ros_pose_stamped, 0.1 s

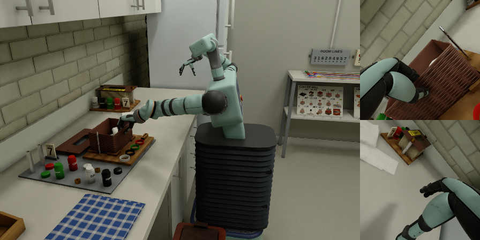R 326 -392 193, 0 0 -100, 100 0 0, 81, tips 13 -10 103, 18 89 104, 3 90 105. L 491 401 101, 36 -4 -93, -93 10 -36, 0, tips 12 -34 103, 17 -44 105, 2 -44 105. Base. Camera 7 1507 640, 18 -91 -38, -98 -19 -1
right_pose: {position: {x: 0.3263, y: -0.3920, z: 0.1932}, orientation: {x: -0.707, y: -0.707, z: 0.001, w: 0.001}}
right_gripper: {position: 0.0806}
right_thumb: {thumb_x: 0.0126, thumb_y: -0.0104, thumb_z: 0.1033}
right_index: {index_x: 0.0178, index_y: 0.0890, index_z: 0.1043}
right_middle: {middle_x: 0.0034, middle_y: 0.0896, middle_z: 0.1053}
left_pose: {position: {x: 0.4914, y: 0.4007, z: 0.1010}, orientation: {x: -0.656, y: 0.732, z: -0.136, w: 0.125}}
left_gripper: {position: 0.0000}
left_thumb: {thumb_x: 0.0120, thumb_y: -0.0342, thumb_z: 0.1035}
left_index: {index_x: 0.0170, index_y: -0.0441, index_z: 0.1050}
left_middle: {middle_x: 0.0022, middle_y: -0.0443, middle_z: 0.1050}
base: {forward: 0.0000, left: 0.0000, turn_left: 0.000}

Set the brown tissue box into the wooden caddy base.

right_pose: {position: {x: 0.3263, y: -0.3920, z: 0.1932}, orientation: {x: -0.707, y: -0.707, z: 0.000, w: 0.002}}
right_thumb: {thumb_x: 0.0126, thumb_y: -0.0103, thumb_z: 0.1033}
left_pose: {position: {x: 0.4916, y: 0.4010, z: 0.1004}, orientation: {x: -0.656, y: 0.732, z: -0.137, w: 0.126}}
left_thumb: {thumb_x: 0.0121, thumb_y: -0.0332, thumb_z: 0.1035}
left_index: {index_x: 0.0171, index_y: -0.0452, index_z: 0.1050}
left_middle: {middle_x: 0.0024, middle_y: -0.0454, middle_z: 0.1050}
